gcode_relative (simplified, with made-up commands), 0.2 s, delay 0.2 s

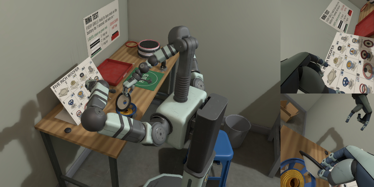R 444 -79 185, 7 23 -97, 34 91 24, 0, tips 14 33 104, 20 44 105, 6 44 104, -8 36 46. L 527 133 308, 42 -8 -91, -79 47 -40, 45, tips 13 0 104, 13 -78 105, 5 -37 63, -8 -34 55. Base. Camera -289 823 1089, 46 -65 -61, -82 -58 1

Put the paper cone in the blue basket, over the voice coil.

T1 G91 G1 X-0.1 Y-0.2 Z-6.6
T2 G91 G1 X0.0 Y0.0 Z0.0 A0.0 B0.0 C0.0 S44.4
